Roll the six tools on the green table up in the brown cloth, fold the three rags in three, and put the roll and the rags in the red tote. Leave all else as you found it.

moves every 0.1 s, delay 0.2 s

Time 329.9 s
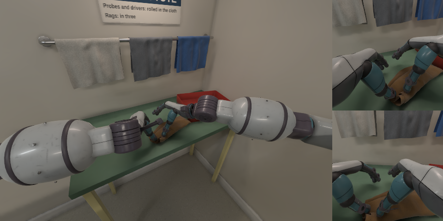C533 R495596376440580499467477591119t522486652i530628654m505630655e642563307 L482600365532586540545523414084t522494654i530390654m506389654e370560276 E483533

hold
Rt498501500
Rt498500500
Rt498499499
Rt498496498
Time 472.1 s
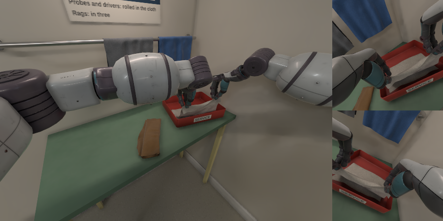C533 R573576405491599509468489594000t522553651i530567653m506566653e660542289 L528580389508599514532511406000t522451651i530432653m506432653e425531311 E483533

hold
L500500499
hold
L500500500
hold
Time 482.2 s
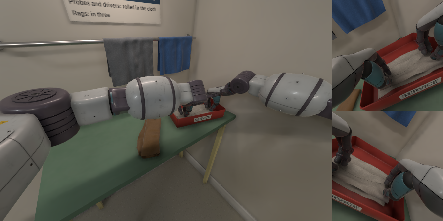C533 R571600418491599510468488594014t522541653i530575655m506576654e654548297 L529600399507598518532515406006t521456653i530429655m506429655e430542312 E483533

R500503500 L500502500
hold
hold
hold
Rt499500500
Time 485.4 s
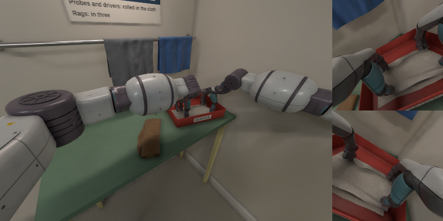C533 R570601423494600502468496595065t522514653i530598654m506600654e648549304 L527602406510599508532505405063t521485653i530403655m506399654e433544313 E483533

R500501502t500496500i500503500m500502500 L499501503t500508500i500495500m500498500
R500501503500500500500t500497501 L499501503500500500500t500505500i500497500m500499500
Rt500496500i500503500m500503500 L499501503t500507500i500495500m500496500
R499502503t500498500 L499501503t500504500m500498500
R499502503t500497500i500504500m500504500 L499501503500500500500t500506499i500495500m500495500
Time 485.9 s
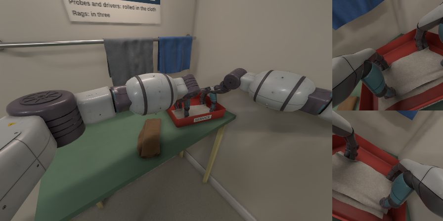C533 R569601424494600501468497595074t521508653i530602654m506603654e647549305 L526602407510599508532504405076t522493653i530397655m506396654e433544313 E483533

R499501503 L500501503t499504499m500497500
R499501503t500497500i500504500m500504500 L500501504t499505499i500495500m500495500
Rt500499500 L500500504500500500500t499503500
R499501502t500498500i500504500m500504500 L499500503t500505500i500495500m500495500
R499501503500500500500m500502500 L499500503t500502501i500498500m500497500
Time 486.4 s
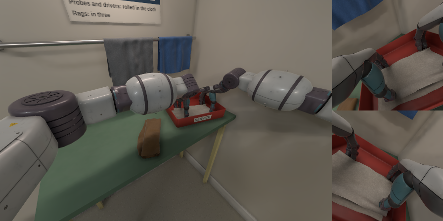C533 R569601425494600501468497595084t522504653i530608654m506608654e646550306 L526602409510599507532504405090t521500652i530389655m506389654e434544313 E483533

R499501503t500497500i500504500m500504500 L499501503i500495500m500495500
R499501503 L499501503t500499501
R500501502 L499500503t500498500
R500501502
Rt500501500 Lt500498500
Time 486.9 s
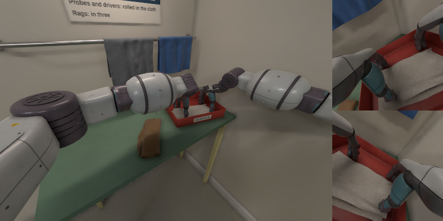C533 R568601426495600501468498595092t521500653i530613654m506613654e645550307 L525602410510599507532504405100t521503653i530383655m505383654e434544313 E483533

Rt500502500
hold
Rt500503501
hold
R500499500t500503501 L500499501
R500497500 L500496501
R500493500t499503500 L500493500
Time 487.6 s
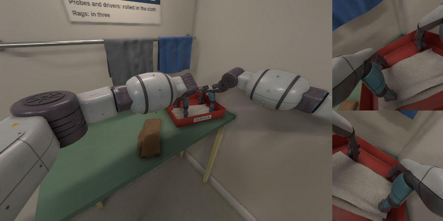C533 R568601427495600501468498595091t522501653i530613654m506613654e645550308 L525602410510599507532504405098t521501653i530383655m505383654e434544313 E483533

R500489500t499500499i500497500m500498500 L500489499t500498500i500501500m500502500
R500485500t500502499i500493500m500494500e500493501 L500485499t500494500i500505500m500505500
R499483500t500505499i500490500m500491500e500492501 L499482500t500491500i500508500m500509500e499488500
R498480499t500508500i500489500m500490500e500493501 L498480499t500490500i500510500m500510500e497486499
R497478498t500510500i500490500m500490500e500494501 L496478498t500489500i500510500m500511500e496487499
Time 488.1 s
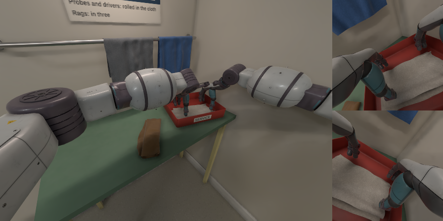C533 R568595427494600501468497595080t521506653i530606654m506607654e645547308 L525595410510599508532504405087t521495653i530388655m506388654e434541313 E483533

R495475496t500511500i500490500m500490500e499493501 L495476496499500500500t500489500i500510500m500510500e493487498
R493473495t500511500i500495500m500495500e499493502 L492473495t500490500i500510500m500511500e492486498
R490471494500499500500t500509500i500496500m500495500e498492502 L490470494501500500500t500491500i500510500m500510500e488484497
R487469494502499501500t500503500i500497500m500496500 L487470492502499500500t500498500i500505500m500505500e487484497
R482467493503498502500t500503500 L484467490503498501500t500498500i500505500m500503500e484481495
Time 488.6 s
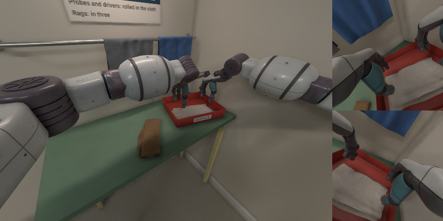C533 R565582425494600501468497595052t521522653i530593654m506595654e645544308 L522582408510599508532504405054t522479653i530404655m506406654e430533312 E483533

R479466492504498502500t500501500i500499500m500499500 L480467488504498502500t500498500e480480493
R475465491506497503500t500506500i500497500m500499500 L477464486505497503500t499500500i500501500e476478490
R472464490507496503500t500501500i500500501 L474464485506497503500t500496499i500504499m500502499e476480490
R471463490507496503500t500503500i500498500m500499500 L474463484506497504500t500498500i499500500m500501500e477479489
R470463490507496504500t500498500i500501500m500500501 L474464484506496504500t500496500i500502500m500501500e478478488
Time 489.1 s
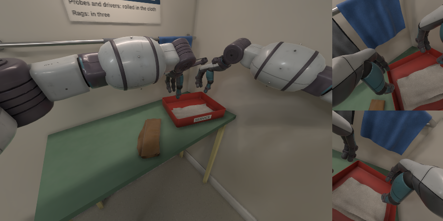C533 R554564421490599510464487592044t521526653i530590655m506591654e644540309 L511564402506598517536514408047t521477653i530409655m506409654e418523308 E483533

R471463491507496504500i500501500 L474463485507496503500t500500501i500498500m500499500e478478487
R472465490507496504500 L474464485507496503500m500499500e479477486
R471463490507497504500 L473464484506496504500t500501500
R471464490507497504500m500500499 L474464484506496504500
R471465490507496503500 L473464484506496504500
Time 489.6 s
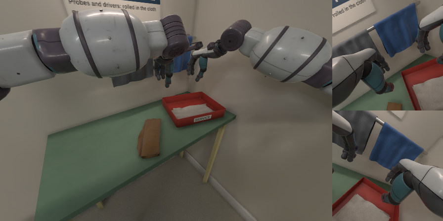C533 R538545416483596522459473587046t521525653i530591655m506591655e641537312 L497545394499595530541528413046t521475654i530409654m506409654e406512301 E483533

R472465491507496503500 L474464485507496504500e480480483
R472464491507496504500 L474464485507497504500e481479482
R471463491507496504500e489490509 L474464485506496504500e483479482
R471465492507497504500e488489509 L474464486506496503500e484480482
R472466494507497503500 L474466489506497503500
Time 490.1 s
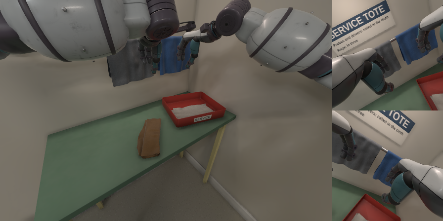C533 R523526412475591532456459580046t521525653i530591655m506591654e636533316 L483526387491591541544541420046t521475653i530409654m506409654e396502292 E483533

R473469497506497503500 L472469494506497504500
R474471501506498504500 L472471498506497504500
R475473504506498504500 L472472501505498504500e486489484
R475473506506498504500 L472473503505498503500e486490484
R475473506505498504500 L472473504506498503500e487491485
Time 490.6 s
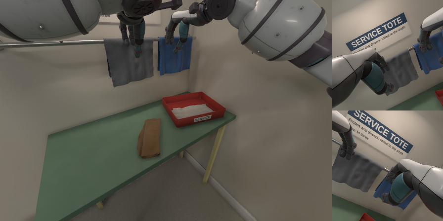C533 R508509412468585541455448573046t521525653i530591655m506591654e628529322 L468510384483585550545552427046t521475653i530409654m506409654e388495284 E483533

R475473506505498504500 L472474504505499504500e488493486
R475475506506499503500 L472475504505499504500e488494486
R477478506506499503500 L473477504505498503500e489495487
R479484506505499503500 L477484506505498502500
R483491508503499503500 L482491507504499502500
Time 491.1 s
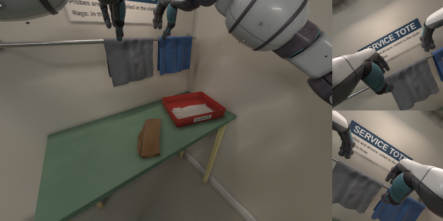C533 R495495415462579548456439566046t521525653i530591655m506591654e618525329 L453496387477579557544561434046t521475653i530409654m506409654e382491277 E483533

R487501509e492499504 L488501509
R490508509501500501500e493501504 L492507510501500501500
R492511508 L495511510
R494514508 L496514510e499507503
R495508507 L496509509
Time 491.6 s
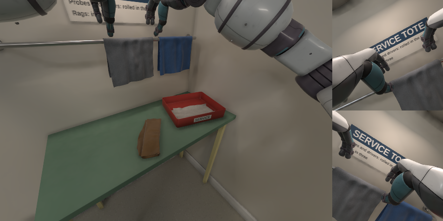C533 R488495419460577550457436564046t521525653i530591655m506591654e612525332 L447495391475576559543564436046t521475653i530409654m506409654e380493276 E483533

R496507504 L497507505
R498505502 L499505503
R499502502 L500502502
L500501501
hold
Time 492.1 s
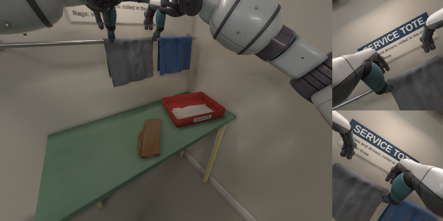C533 R486499422460577550457436564046t521525653i530591655m506591654e611527332 L446500394475576560543564436046t521475653i530409654m506409654e379496277 E483533

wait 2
R500501500 L500501501
R499502501 L499503502
R498504503 L498504503
R496506504 L498505504
R495507504 L497507505
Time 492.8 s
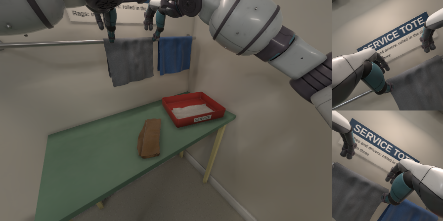C533 R486500422460577550457436564046t521525653i530591655m506591654e611528333 L445500395475576560543564436046t521475653i530409654m506409654e379496277 E483533

R495508504 L497508505
R495508505 L497508505
R495508505t500501500i500498500m500499500 L497507505t500498500i500501500m500501500
R496507504t500505500i500494500m500496500 L497508506t500495500i500504500m500504500
R496507504 L497507506t500495500m500504500
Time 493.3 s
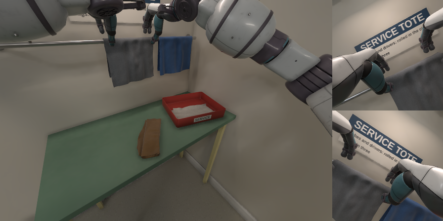C533 R484504425460577550457436564046t521525653i530591655m506591654e609530334 L444504397475576560543564436046t521475653i530409654m506409654e379499278 E483533

R497506504t500504500i500494500m500496500 L498506504t500495500i500504500m500504500e499502500
R497505503t500503500i500494500m500496500 L498504503t500496500i500504500m500504500e499500499
Rt500503500i500494500m500496500 L499502502t500496500i500504500m500504500e500500500
R499501500t500504500i500494500m500496500 L499501501t500496500i500504500m500504500
Rt500504500i500494500m500496500 Lt500496500i500504500m500504500
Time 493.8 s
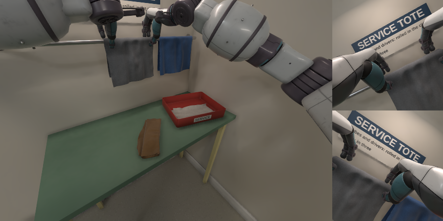C533 R482507426460577550457436564033t522530653i530581655m506585654e608531334 L443507400475576560543564436033t522468653i530415654m506415654e379500278 E483533

Rt500504500i500494499m500496500 Lt500496500i500504500m500504500
Rt500504500i500492499m500496500 Lt500496500i500504500m500504500
Rt500504500i500497499m500496500 Lt500496500i500504500m500504500
Rt500504500m500496500 Lt500496500i500504500m500504500
Rt499504500m500495500 Lt500496500i500504500m500504500
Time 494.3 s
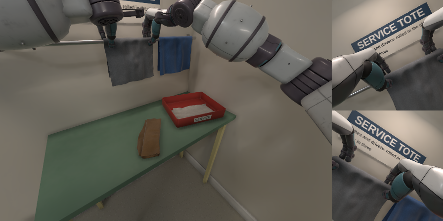C533 R482507426460577550457436564021t522536653i530577656m506579654e608531335 L443507400475576560543564436020t522462653i530421654m506421654e379500278 E483533

Rt499504500m500495500 Lt500495500i500505500m500505500
Rt500504500m500499499 Lt500494500i500506500m500505500
Rt500505500m500499499 Lt500498499i500507499m500506499
Rt500506500 Lt500493498i500505498m500504498
Rt500506499 Lt500488497i500508498m500505498
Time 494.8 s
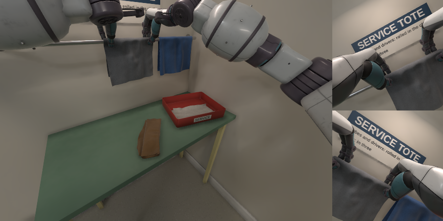C533 R482506426460577550457436564017t521540654i530577655m506578655e608531335 L443507400475576560543564436016t522461655i530424656m505424656e379500278 E483533

Rt500505498i500496499m500497499 Lt500487497i500508498
Rt501508497i500493498m500495498
Rt501510497i500492498
hold
hold
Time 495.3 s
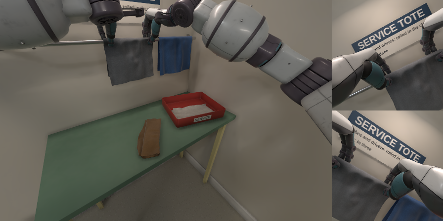C533 R482507426460577550457436564016t521542653i530578655m505578655e608531335 L443507400475576560543564436015t521460654i530424656m505424656e379500278 E483533

Rt501509498
hold
R500501500 L501501500
R501500500 L501500499
R501499499 Lm501506498
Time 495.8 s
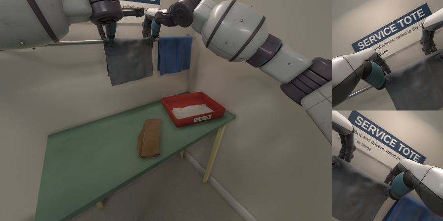C533 R482506426460577550457436564016t521542654i530578655m505578655e608531335 L443507400475576560543564436015t521460654i530424656m505424656e379500278 E483533

R502498498 L501499498
R502497498 L501498498
R502497498 L501497498
R502498498i499493498 L501498498
R501500499 L501499499t501492498i499504498m500504498
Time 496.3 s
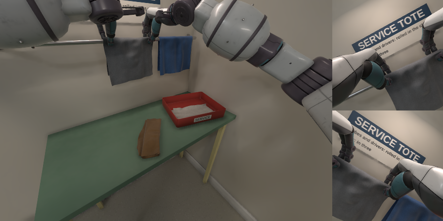C533 R483505426460577550457436564014t522543653i530577655m505577654e608530334 L443506399475576560543564436012t521458654i530426655m506425656e379499278 E483533

R500500500 L500501500i500503499
R500500500 L500500500t500495499m500503499
R501499500 L500499500
R501498499 L500498499
R501498499 L501498499i499503499
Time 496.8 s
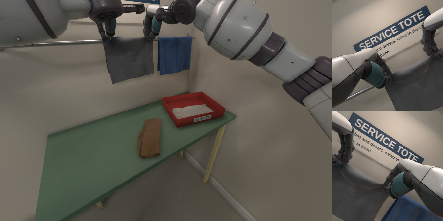C533 R483504425460577550457436564004t522549652i530572654m506575654e609530334 L443505398475576560543564436002t522452652i530430654m506428654e379499278 E483533

R501498499 L501498499
R502497499 L501498498m500502500
R502497499 L501498498t501496499i500503499
R501497498 L501498498
R501498498 L500498498m500501499
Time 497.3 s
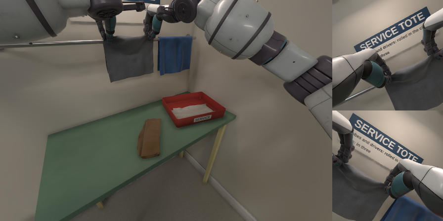C533 R484503424460577550457436564002t522550652i530571653m506574653e609530334 L444504397475576560543564436000t521451652i529431654m506430654e379499277 E483533

R501498499 L500498498
R501498499 L500498499
R501498499 L501498499
Ri500499500
hold
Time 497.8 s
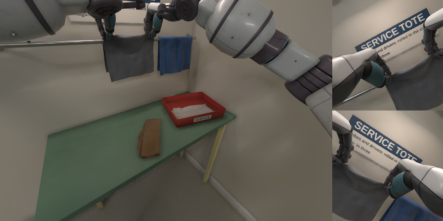C533 R484502423460577550457436564002t522550652i530571653m506574653e609529334 L444503396475576560543564436000t522451652i530431654m506431654e379498277 E483533

hold
Rt500501499m500499500
hold
R500500499 L501500499
R501501498 L501501498e501497499
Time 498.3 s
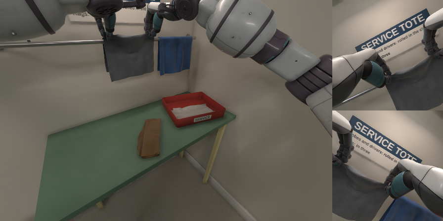C533 R485502423460577550457436564002t522550651i530571654m506574653e610529333 L444502396475576560543564436000t522451652i530431654m506431654e379498277 E483533

R502502496 L503502497e500498499
R504503495501500500500 L504503496e500498499
R504503493 L506504494501500501500
R504506492 L506505493
R504506493500500501500 L506505494
